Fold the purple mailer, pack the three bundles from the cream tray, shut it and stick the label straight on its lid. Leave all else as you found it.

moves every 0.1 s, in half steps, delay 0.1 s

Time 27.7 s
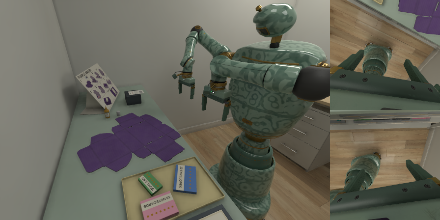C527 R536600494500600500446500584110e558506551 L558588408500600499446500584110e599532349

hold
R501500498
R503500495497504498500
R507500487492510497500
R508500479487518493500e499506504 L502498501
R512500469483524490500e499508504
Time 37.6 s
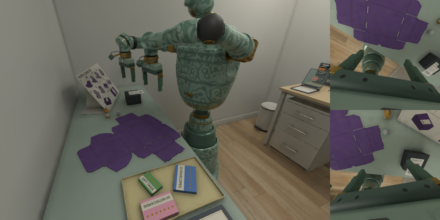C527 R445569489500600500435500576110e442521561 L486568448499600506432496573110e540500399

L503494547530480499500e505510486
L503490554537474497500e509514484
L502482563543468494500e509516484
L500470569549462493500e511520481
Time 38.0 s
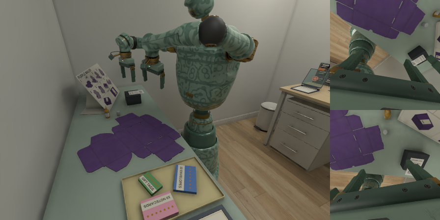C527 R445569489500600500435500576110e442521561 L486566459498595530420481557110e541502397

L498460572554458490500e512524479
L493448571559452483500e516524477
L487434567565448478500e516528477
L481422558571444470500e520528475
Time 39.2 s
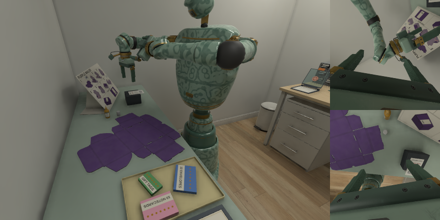C527 R445569489500600500435500576110e442521561 L464519471436502577455580461110e554518383

L446510373601436425500
L459542365599434423500
L477568368595434426500
L496588374591432428500
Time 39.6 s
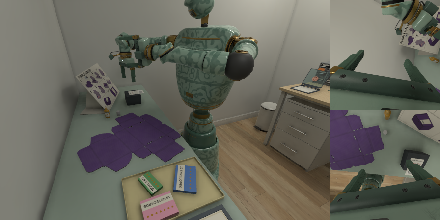C527 R445569489500600500435500576110e442521561 L453524443407505537516595526110e561526379

L517602387586432431500
L535610400579432434500e520536497
L551612416571434435500e516534499
L563608429561436438500e514532500
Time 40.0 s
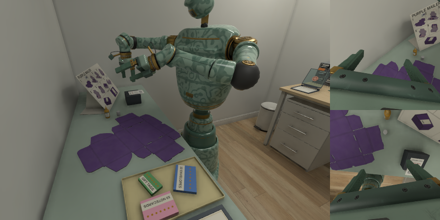C527 R445569489500600500435500576110e442521561 L458547419410543504525544586110e567534377

L571600442554438442500e510530503
L575590453545442444500e507530505
L578580463537446448500e504530505
L575570470532450452500e503528507
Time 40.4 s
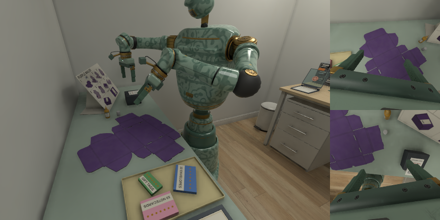C527 R445569489500600500435500576110e442521561 L473568407437577492491503600110e570541378

L570558474525456454500e500528510
L566548481520462458500e497528510
L560542484517466463500e497528510
L553534484514470466500e497526510
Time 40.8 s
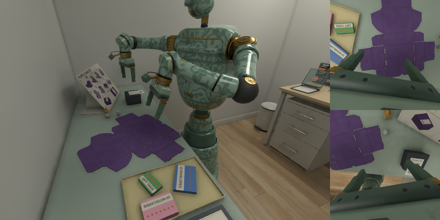C527 R445569489500600500435500576110e442521561 L488580401468594493459493591110e571548379

L547528487511476471500e497524510
L540524489509480474500e497522510
L534520490506482477500e497518510
L529516491506486482500e499516509
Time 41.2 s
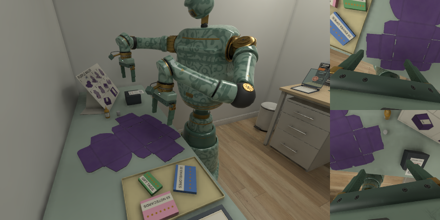C527 R445568489500600500435500576110e442521561 L498586398489599497442496581110e571553381

L525514493505490486500e500514507
L518510496503492490500e501510506
L512508497500494493500e499508504
L507504497501496496500e499504502
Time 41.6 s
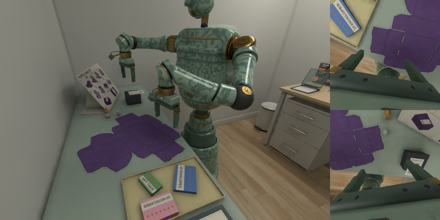C527 R445568489500600500435500576110e442521561 L502589396498600500436499577110e571557383

L506502499e500502500
L503500500
hold
hold
hold
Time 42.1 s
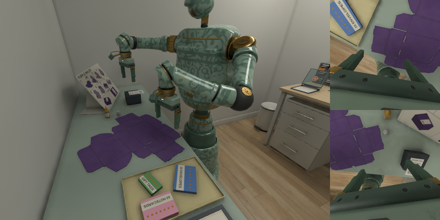C527 R445569489500600500435500576110e442521561 L503589396500600500435500576110e571557383

R490514459497500505460 L476532478491500509460e497524515
R480526414493500510460 L451566455484500516460e490556537
R476532396493500510460 L444580445482500512460e479560549
R475534398490500510460 L446578444484500506460
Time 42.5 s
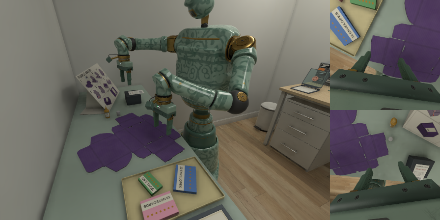C527 R442572477496600497435500576070e440523553 L496599390493600493435501576064e570563387

R472540409490500510460 L448572446484500501460
R469552419492500511460 L453566449486502500465
R467572439497498510469 L472540467490502500500
R466588461500498510500 L491512489
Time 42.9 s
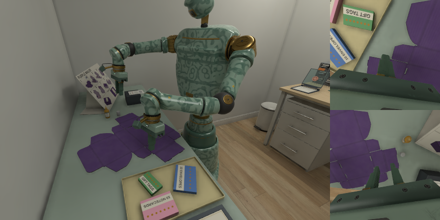C527 R435583458489599493435499576015e440530535 L485614379494598484435509576000e561568396

R465594473500500510500
R466594476501500508500
R466596476501498508500 L500500500
R467590477501498508500
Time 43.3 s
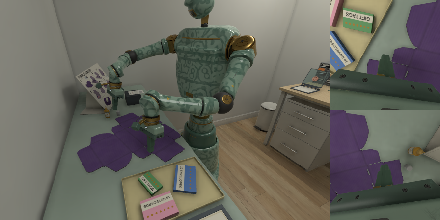C527 R427604451484599495435493576000e443541526 L484614378493598482435509576000e560568396

R480554486
R495516497
hold
hold
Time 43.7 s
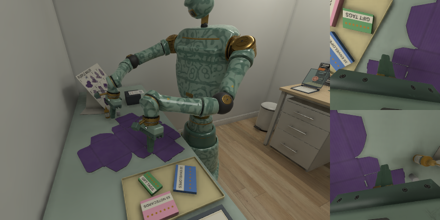C527 R424614449482598496435491576000e446547521 L484614378493598482435509576000e560568396

R502532501499500502500 L470502542509500504500
R503562502 L441504583519500508500
R502558504 L429502599521500508500
R502538501 L431504596521500508500
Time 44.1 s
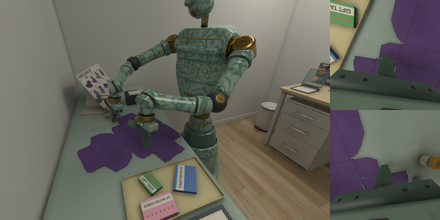C527 R424623449481598495435491576000e448551521 L476615390489599491435500576000e555568400

R502520501 L442522581519500508500
L456542562514500508500
L476544537509500504500
L493534513
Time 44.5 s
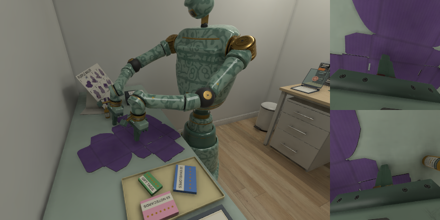C527 R424626449481598495435491576000e449554520 L464621406485599504435487575000e545567410

L502518501
L503506500
hold
hold
R504500498 L501504498
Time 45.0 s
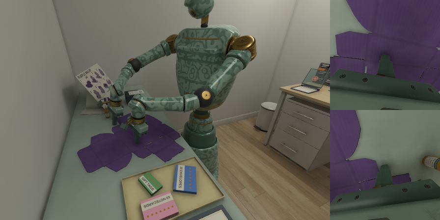C527 R424626449481598495435491576000e449554520 L464625406484599505435486575000e544568412

R505502496 L500510500
R510500490 L500510500
R514500483
R508500489
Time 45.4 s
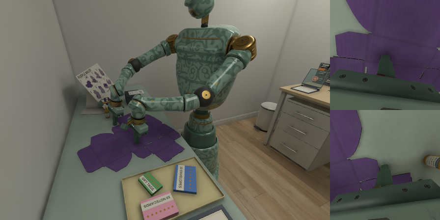C527 R425626448481598495435491576000e449554519 L463625406484599505435486575000e544568412

R505500493
hold
hold
R503492495
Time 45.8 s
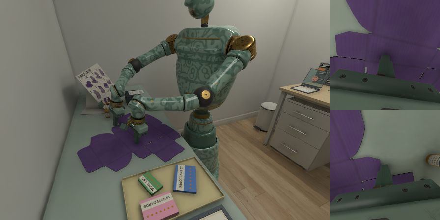C527 R426626447481598496435490576000e450554518 L463625406485599505435486575000e544568412

R505482493497500498500
R506478492488500489500
R508476489478500482500
R512478487472500477500
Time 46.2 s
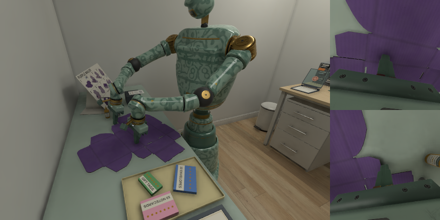C527 R426623447485598491435497576000e449553520 L463625406485599505435486575000e544568412

R514480483468500472500
R520486480470498473500
R524490473475498477500
R532494466480500480500
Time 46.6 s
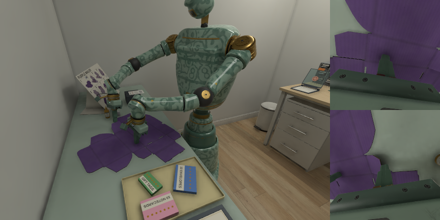C527 R428619445502595470437525573000e447554528 L463625406485599504435487575000e544568412

R535500461483500486500
R531500463489500492500
R531500463493500495500
R532504462498500499500
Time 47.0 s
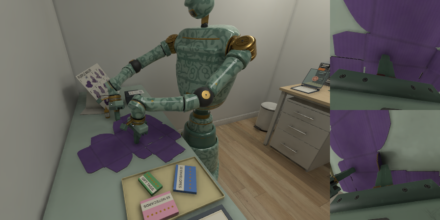C527 R435618436511591460439538570000e449557527 L463625406484599505435486575000e544568412

R534510460502500501500
R530520465505500503500 L502508501
R524526470507500505500e514500463
R514524483
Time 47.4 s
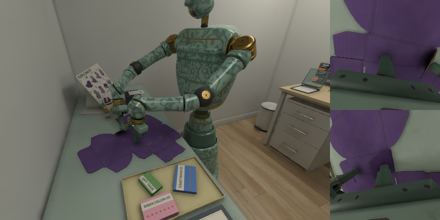C527 R442622428509592462439535571000e451558520 L463625406484599505435486575000e544568412

R503520495
R500514500
L504504498
L517480480496500499500
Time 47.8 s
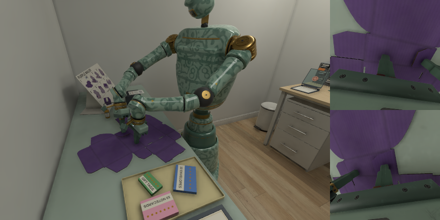C527 R443625427509592463439535571000e453559516 L463625406484599505435486575000e544568412

L534458456488500496500
L553464432483500493500
L566488415480498490500
L572500406477498491500
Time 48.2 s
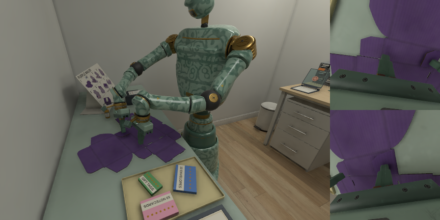C527 R443625427509592463439535571000e453559516 L472619395487599495435496576000e550569406

L569500411477500491500
L543498447
L514500483497500498500
L501500498498500499500
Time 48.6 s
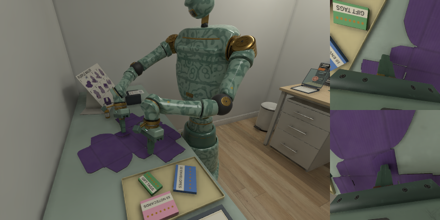C527 R443625427509592463439534571000e453559516 L484619380492598483435508575000e560571399

hold
L500502500
L502516494
L504532491
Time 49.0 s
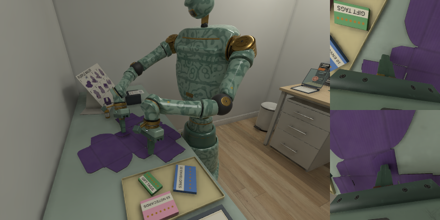C527 R443625427509592463439535571000e453559516 L484620380492598482435509575000e560571399

L502532494
L500522500
L498510503
L495502507
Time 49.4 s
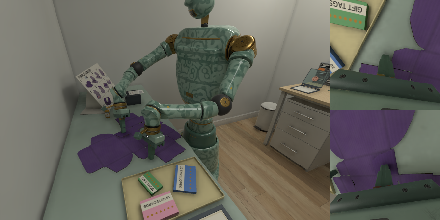C527 R443625427509592463439535571000e453559516 L484626379492598482435509575000e560572400

L490500510
L488498513
L490498510
hold
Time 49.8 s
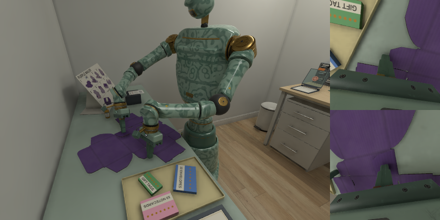C527 R443625427509592463439535571000e453559516 L482626381492598482435509575000e559572401

R499506502
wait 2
L497490505
L497482505503500502500
L494478505512500511500
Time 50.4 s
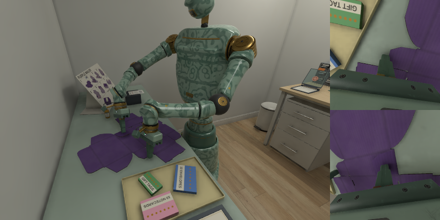C527 R443625427509592463439534571000e453559516 L482625381493598481435509575000e558571401

L491478509522500518500e524498480
L490478510527502524500
L488478513530500527500
L483484520529500525500
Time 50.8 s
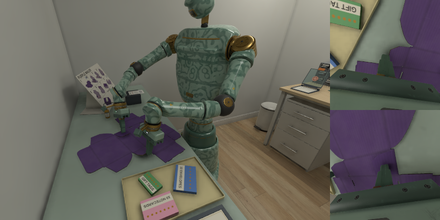C527 R443625427509592463439534571000e453559516 L481620382481598495435492576000e563571397

L480490525525500523500
L471494533522500518500
L466500540518500513500
L468500538510500510500
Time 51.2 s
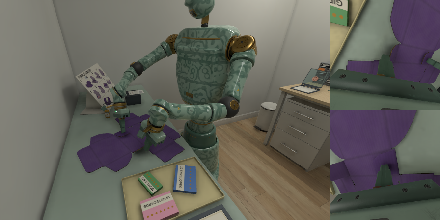C527 R443625427508593463439534571000e453559516 L477617387466593513438468572000e566573397

L469500537505500506500
L468504538502500501500
L466510537497500498500
L470520535495500497500
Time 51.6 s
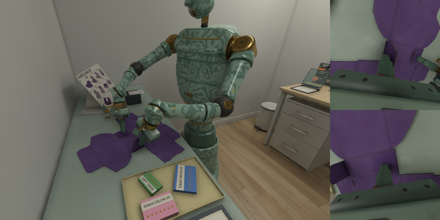C527 R443625427508593463439534571000e453559516 L470618395462591517440462570000e562574401

L476526530495500497500
L486526517497500498500
L497522505498500499500
L500514500
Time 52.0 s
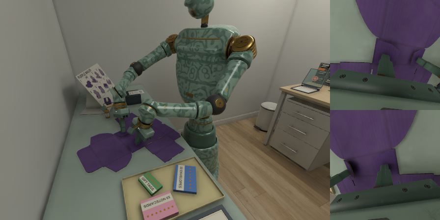C527 R443625427509592463439534571000e453559516 L465623401464592514439465571000e556574406

R503500500 L502500497
R500468500502500501500 L505466493500500497500
R493432503508500503500 L509432487497500490500
R486426510523498506500 L513426482491502479500
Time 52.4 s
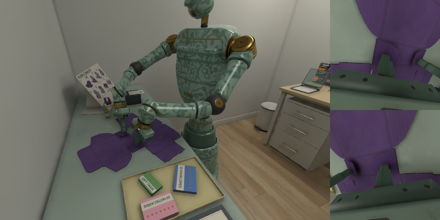C527 R443622427508593464439534572000e452558517 L465621401465593514438466571000e556574405

R478440516537498510500 L515440476486504465500
R473454517546498511500 L514454470484504457500
R473464517545496510500 L513462472483504458500
R483476513527498507500 L510476483488502472500
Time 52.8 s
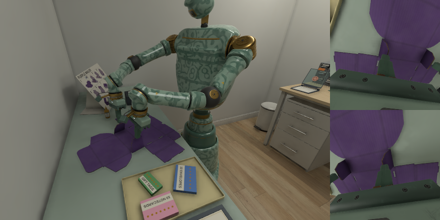C527 R439609430503599487436512576000e451546507 L468608395488599505435488575000e546562403

hold
R500496503503500502500 L502496501
hold
hold
